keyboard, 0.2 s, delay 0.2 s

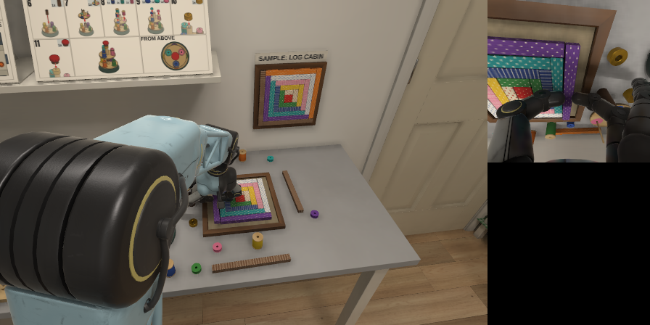R -86 653 617, -10 96 26, -99 -6 -15, 10, tips 0 -18 158, 30 114 165, 0 15 160, -30 115 165. Camera 679, 0 63 78, 100 -1 0

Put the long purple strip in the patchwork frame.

> f1 x1 thumb 0 -2 2 middle 0 1 1
